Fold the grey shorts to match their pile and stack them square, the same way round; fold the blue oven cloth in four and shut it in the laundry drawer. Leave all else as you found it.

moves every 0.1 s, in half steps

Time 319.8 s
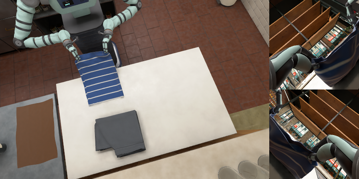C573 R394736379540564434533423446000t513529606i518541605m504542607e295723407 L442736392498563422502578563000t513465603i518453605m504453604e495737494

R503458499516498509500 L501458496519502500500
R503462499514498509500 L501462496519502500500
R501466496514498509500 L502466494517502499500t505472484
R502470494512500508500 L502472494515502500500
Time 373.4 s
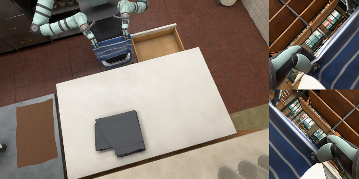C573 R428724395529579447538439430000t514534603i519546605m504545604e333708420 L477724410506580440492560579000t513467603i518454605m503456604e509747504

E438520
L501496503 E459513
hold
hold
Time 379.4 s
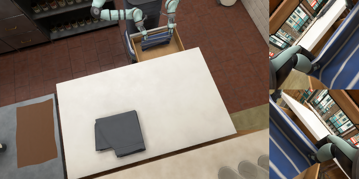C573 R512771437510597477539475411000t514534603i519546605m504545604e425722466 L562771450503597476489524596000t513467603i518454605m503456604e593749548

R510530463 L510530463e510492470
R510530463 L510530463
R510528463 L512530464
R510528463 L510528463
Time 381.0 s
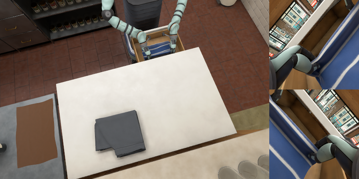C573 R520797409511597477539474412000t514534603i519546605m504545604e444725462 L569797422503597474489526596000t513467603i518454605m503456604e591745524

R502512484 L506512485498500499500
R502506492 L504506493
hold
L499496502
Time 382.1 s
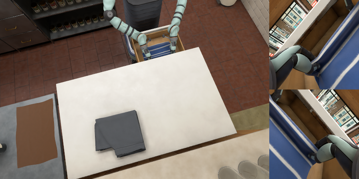C573 R520799406511596476539474412000t514534603i519546605m504545604e447726462 L570799419503596474489527596000t513467603i518454605m503456604e590744521

hold
hold
R501502498498502499500 L502504499
R502506492498504499500e519500499 L506510493500498500500
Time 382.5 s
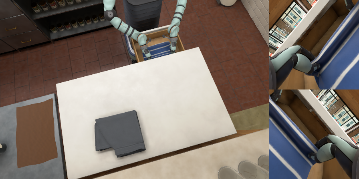C573 R521800406511596475538473412000t514534603i519546605m504545604e447726463 L570800419503596474489526596000t513467603i518454605m503456604e589744521

R503508490 L505510489498496501500
R503510490498502499500 L505510489
R503508490498502499500 L502510492498498499500
R502506492498504499500t503528485i497478489 L502506494t503472485
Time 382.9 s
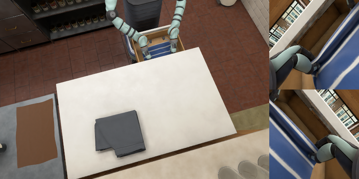C573 R521802403511596474536472411000t514534603i519546605m504545604e451726463 L571803416503596472487528595000t513467603i518454605m503456604e587743518

R501504496t502519491i498486493m500496497 L502502494t502481491i499513493m501503497
R499502496498500499500t500501499i499501498m500506500 L501498496498498499500t500499499i500498499m501493500
R499500496t499487501i499511499m500513500 L501496496t499513501i500488500m500487500
R500498494498500499500t499483502i500512500m500513501 L502496494496500499500t499516502i501487500m500486501
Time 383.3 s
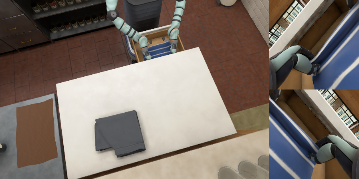C573 R522803402511596473536471411012t514529603i518553605m503554605e453727463 L572803415504596471486529595011t513471603i517448605m503447604e586743517

R502496494496500499500t499482502i500512500m500510501 L502494494t499516502i500488501
R501494496495500497500t499492500i500505500m500504500 L501494496496500499500t500507501i500495501
R501494498495500497500t499496500 L501494498494500498500i500499500m500499500
R501494498494500498500i500499500m500499500 L501494498494500498500t500501500
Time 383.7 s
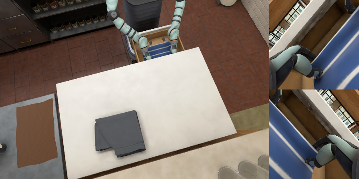C573 R522803400512595470535467412030t513518604i518561605m503560605e454728464 L572803414505595468487532594029t513482605i518440605m503440605e585743517

R501494498i500499500 L501496496496500499500
R501494496496500499500t500501500i500501500m500501500 L501496496496500501500t500499500
Rt501507499i500498500m500499500 L501494498
R500496500498500499500t501511498i500495499m500498499 L500494500498500499500
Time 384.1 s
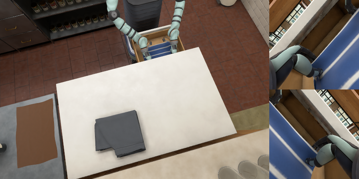C573 R522802399513594468535465413027t513520604i518560605m503560605e454728464 L572802413504594466487534593028t513481605i518440605m503440605e584743517

R499494502498500499500t501513497i500493499m500497499
Rt500508498m500497499 L499496502498500499500
R499496502t500502500i500499500m500498500
Rt500498501
Rt500497502i500502501m500500501
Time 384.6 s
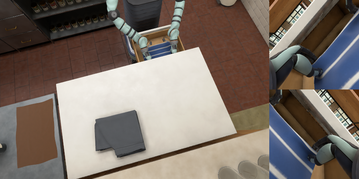C573 R522802399513594467535465413016t513527603i518555605m503557605e454728464 L572802412505594465487535593028t513481605i518440605m503440605e584743517

Rt500497501
hold
Rm500499500
Rt500499500 Lt500504500i500496500m500496500
R499496502498500499500t500493501i500505500m500505500 L499494504t500510500i500491500m500491500
R499494502t499485501i500513500m500513500 L499490504498500499500t500514500i500487500m500487500
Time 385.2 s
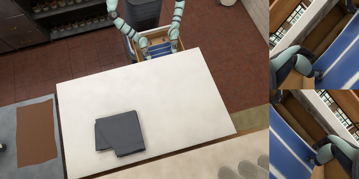C573 R522802399513593467535464413024t513522604i518559605m503559605e454728464 L572802413505594465487535593039t513486605i518435605m503434605e584743517

R499492504t500481500i500516500m500516500 L499490504
R499492504t500485500m500512500 L499492504
R499492504499500498500t500492500 L499492504498500499500
R499492504 L499492504e504500501
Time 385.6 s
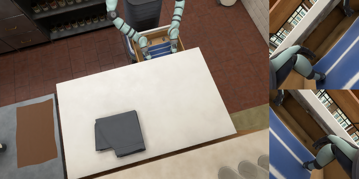C573 R522801400514593466534463414055t513506605i518573605m503573605e453728464 L572801413505593464487537592055t513495605i518427605m503427605e584744518

R499492504498500499500 L499492504e506498500
R499492504 L501492504e504498501
R498492506 L500492506e501500502
R498492508 L498492506e503502503
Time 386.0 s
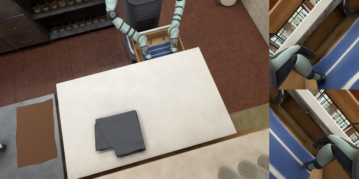C573 R522800400514593465534463414055t513505605i518573605m503573605e452728465 L572800414505593464487537592056t513495605i518427605m503427605e586744519

R497488510 L498490508e505502505
R497486510 L497486512t500499500i500501500e506502508
R494482513500498500500t500501500i500499500m500499500 L496480514t500495500i500504500m500502500e509502513
R493476517t500503500i500497500m500497500 L495476517498502499500t500497500i500502500m500503500e514502516
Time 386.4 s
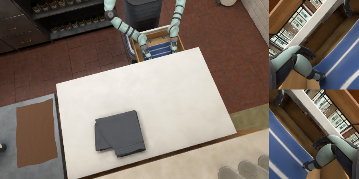C573 R521797403514593465535463414055t512506605i518573605m503573605e448728464 L571796416505593463487537592052t513493605i518429605m503428605e587745522

R494470521500498500500t500505500i500496500m500498500 L494470521t500495500i500504500
R491464525500496500500t501500500i500499500m500499500 L495464526500504500500t500501500i500501500m500501500
R488456530500496500500t500504500i500497500m500496500e459484491 L496456530t500499500i500502500m500501500
R487450532500494500500t500508500i500494500e457480491 L495452536500504500500t500490499i500507500m500504500
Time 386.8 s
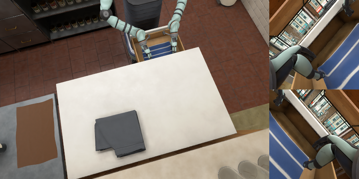C573 R519789408515593466537463415048t513509605i518569605m503570605e440725463 L570788422505593463490537592048t513491605i518431605m503430605e592746528

R484444535500494500500t499500500i500499500m500499500e454478494 L496444538500508500500t500497500i500503500m500503500
R482440537500492500500t500503500i500496500m500496500e452474495 L497440541500508500500t500496500i500505500m500505500
R479438538500492500500t500504500i500495500m500495500e452472495 L498438545500508500500t500497500i500504500m500505500
R477436539500492500500t500504500i500495500e453470498 L500436546500508500500i500505500m500505500
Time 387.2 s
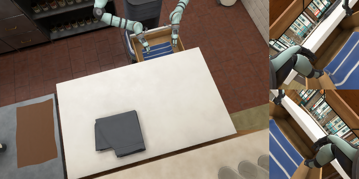C573 R516777415517593467541463417040t513513605i518565605m503566605e429720462 L570777430503593463495537593037t513486605i518437605m503435605e599745535

R477438539500492500500t500504500i500495500m500495500e453468498 L500438546500508500500t500496500i500505500m500505500
R476442537500492500500t500504500i500495500m500495500e457468499 L503442544500508500500t500496500i500505500m500505500
R478450536500492500500t500504500i500495500m500495500e463470500 L504450540500508500500t500496500i500505500m500505500
R482456530500492500500t500505500i500495500m500495500 L503456536500508500500t500496500i500505500m500505500
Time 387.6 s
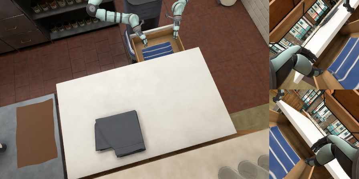C573 R510764424519593468547462420028t513518605i518558605m503559605e420713462 L570764440500593462501538593025t513481605i518444605m503441605e607742542

R483466524500494500500t500505500i500495500m500495500 L502466530502506501500t500496500m500505500
R487476519500496500500t500505500m500495500 L500476523501504502500t500496500m500504500
R493488511t500505499m500499500 L501488513500502500500t500495499i500503499m500502499
Rt501512497i500493498m500497499 L499494504t500489497i500508498m500503499
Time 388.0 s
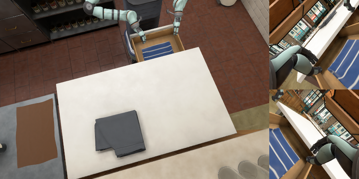C573 R508760428520593468549462421017t513524604i518554605m503555605e415710463 L570760444499593463503537593016t513476604i518447605m504446605e610741544

Rt500502500i500499500m500499500 Lt500498500i500500501m500501500
Rt500504499i500497499m500498499 L500498500t500497499i500501500m500501500
R499496504500498500500t500502499i500498499m500498499 L500498506t500503502i500497501m500500501
R494492507t500501500i500499500m500499500 L499498518498504501500t500502501
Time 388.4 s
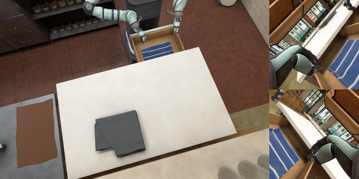C573 R508760428520593468550463422008t513530603i518549604m503552604e415710463 L570760445499593463504537593012t513473604i518449605m504447605e610741545

R487488509502498501500t500495501i500505501m500503501 L496498532498508501500t500503501i500499500m500499500
R483486510502498501500t499492501i500507501m500505501 L495498540498508499500t499500500m500501500
R480486511500496500500t499492501i500507501 L494500544496508499500t500499500
R478484511500496500500t500494500i500505500m500504500 L492502545496510501500t500494498i500503499m500502499
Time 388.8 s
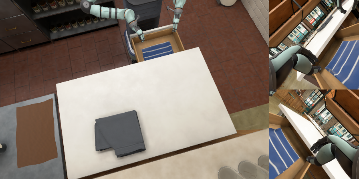C573 R504758430520593470551463422022t512522604i518556605m503557605e411707464 L569760454496592461510539591013t513474604i518448605m504448605e613739553

R478484511502496501500t500496500i500504500m500503500 L491504547495512503500t500497500i500502500m500503500
R476484512t500495500i500504500m500505500 L490504551493512502500t500495499i500502500m500502500
R474484514502498501500t500497500m500503500 L489506555494512500500t500503501i500498501m500499501e516480550
R472484513501498502500t500495500i500505500m500505500 L487508557494514500500t500501500i500499500m500501500
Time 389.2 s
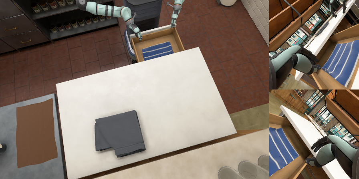C573 R499755432521594471553465423030t512518604i518561605m503561605e406702466 L567762465492590457518544588009t513471604i518449605m504449605e616736564

R472484513501498502500m500503500 L485510556493516502500t501493498i500505499m500503499
R470486511502498501500t500494500i500506500m500505500 L484512558493516504500t500498500i500503500m500504500
R468486510502500501500t500497500i500503500m500503500 L482516561491516504500t500496499i500503499m500502499
R468484512502500501500t500494500i500505500m500506500e476466512 L477522562489518503500t499504501i500498500m500500501
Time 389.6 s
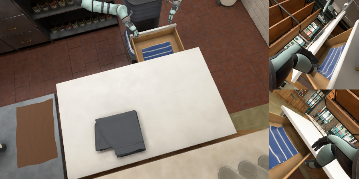C573 R492752434520594473554466423041t512513604i518566605m503566605e400697469 L563766478484587453527550582002t513467603i518453604m504452605e617731576

R470486513501500502500t500497500i500502500m500503500 L476526558489518503500t500499501i500503500m500504500
R470486511501500502500t500494500i500506500m500506500 L477528546489514503500i500502501
R469486508504500501500t500497500i500503500m500502500 L480532536488510505500t500497501m500505500
R469486508t500494500i500506500m500506500 L483538526488508507500t500496500i500504500m500504500
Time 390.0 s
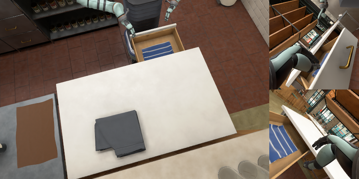C573 R485749436519595474554468422051t512508604i518571605m503571605e395690473 L558773487476582447533558574000t513467605i518454605m504456605e612730587

R471488509501500502500t500497500i500502500m500502500 L483544518488504505500t500495498i500504499m500502499
R473490507t500494500i500505500m500506500 L484548512490502506500t501485494i499510496m500505497
R474490505t501497500i500502500m500502500 L488546507493502504500t503477489i498515493m501507496
R476492506502500501500t501495500i500505500m500505500 L490540499495500503500t502487495i499509496m500504498
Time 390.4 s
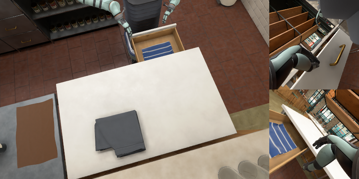C573 R479748438518595475555469422060t513503604i518576605m503576605e391684477 L554783489472577442532564569000t512461603i519458605m504459604e601735592

R478492504t500498500i500503500m500502500 L491534494t501497499i499503499m500501500
R480492505501500502500t500496500i500504500m500504500 L495528486500498500500t500501500i498500500m499500501
R484494504 L498522483
R493496502 L500510492500498500500
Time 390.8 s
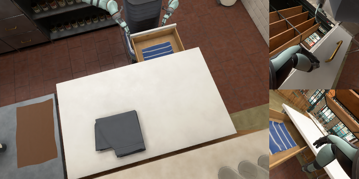C573 R475747439517596476555470422069t513499604i518580605m503580605e389680480 L553789486473576441531565569000t512464604i518456605m503459605e596740589

hold
L502498501
hold
L501498498
L503498488500498500500
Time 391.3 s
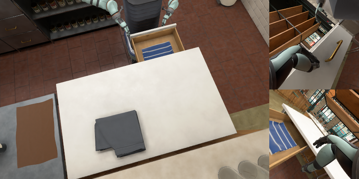C573 R475747439517596476555470422069t513498604i518580605m503580605e388680480 L553789485473576441531565570000t512464604i518456605m503459605e595740588

L505498481500496500500
L507498475499494498500
L507498473498494499500
L508500469500494500500m500499500
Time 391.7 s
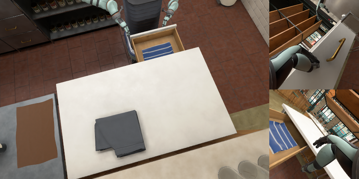C573 R475747439517596476555470422069t513498604i518580605m503580605e388680480 L554790480475576439529565570000t512464604i518456605m503460605e594742585

L509500465500492500500
L510500463498492499500
L510500461498492499500i500502499
L511500459498490499500
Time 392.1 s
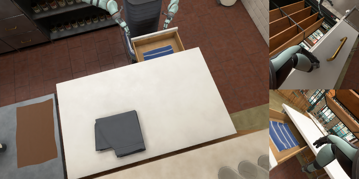C573 R475747439517596476555470422069t513498604i518580605m503580605e388680480 L556790472479575437525566571000t512464604i518456605m503460604e591745581

L511500457498490499500
L509498457498490501500
L510498455498488501500
L510500453498488501500
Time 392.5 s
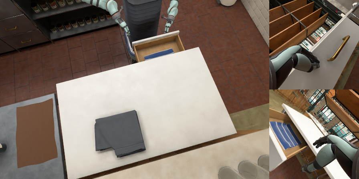C573 R475747439517596476555470422069t513498604i518580605m503580605e388680480 L559790463484574434518567571000t512464604i518456605m503461604e586749574

L512500454498488501500
L510498453498488499500
L510498453498488499500
L510498453498490501500
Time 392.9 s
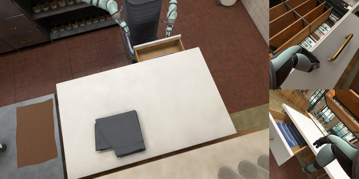C573 R475747439517596476555470422069t513498604i518580605m503580605e388680480 L561790452490572432512569571000t513464604i518456605m503461604e579752567

L512498454498490499500
L512498454498490499500
L510498453500490500500
L510498455500490500500
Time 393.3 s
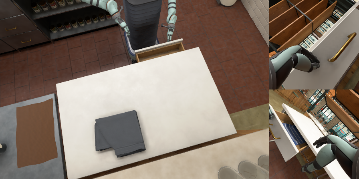C573 R475747439517596476555470422069t513498604i518580605m503580605e388680480 L563790442495572430506570571000t513464604i518456605m503461604e574754558

L512498456498492499500
L511498457498492499500i500503499
L509498459500492500500
L508498461500492500500
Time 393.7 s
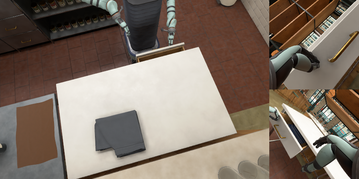C573 R475747439517596476555470422069t513498604i518580605m503580605e388680480 L565791433499571429502571571000t513464604i518456605m503461604e569754549

L510498463498492501500
L509498465498494499500
L509498467500494500500
L508498469500494500500
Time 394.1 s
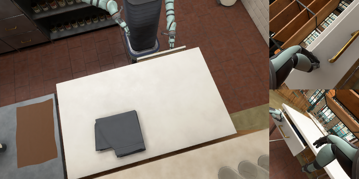C573 R475747439517596476555470422069t513498604i518580605m503580605e388680480 L567791425502570429499571570000t513464604i518457605m503461604e565753540

L508498471500496500500
L509498475500496500500e501494471
L507496481
L505496491500498500500
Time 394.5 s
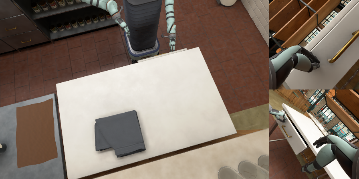C573 R475747439517596476555471422069t513498604i518580605m503580605e388680480 L569791418504570429496571570000t513464604i518457605m503461604e564752534

hold
hold
hold
L501498498
L502496494
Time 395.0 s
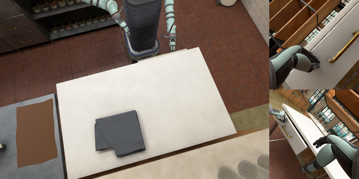C573 R475747439517596476555470422069t513498604i518580605m503580605e388680480 L569791418505570429496572570000t513464604i518457605m503461604e564751533

L502496492
L503496490
L503496490
L505498491
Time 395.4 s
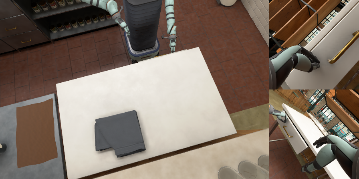C573 R475747439517596476555470422069t513498604i518580605m503580605e388680480 L569791416505570429496572570000t513464604i518457605m503461604e564751531

L504498493e511496489
L504498493e513498489
L504498493
L505498491
